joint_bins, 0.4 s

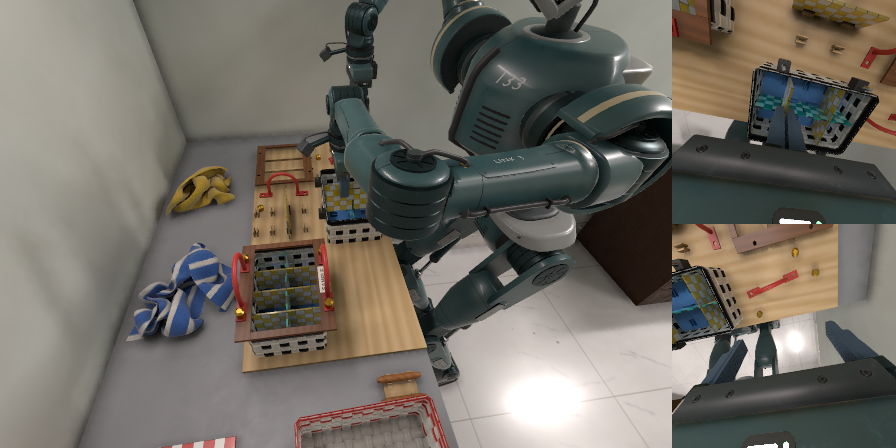R joints -6 138 2 137 123 -53 39, 297 -292 206, 0 0 -100, 0 -100 0, 110. L joints 94 13 -96 103 -87 84 -91, 375 -20 138, -1 0 -100, -1 -100 0, 2. Torso joints 363. Base. Camera 474 541 614, -10 -69 -72, -99 14 0

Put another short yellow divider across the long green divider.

128 128 128 128 128 128 128 255 118 127 119 126 116 119 129 0 128 128 128 128
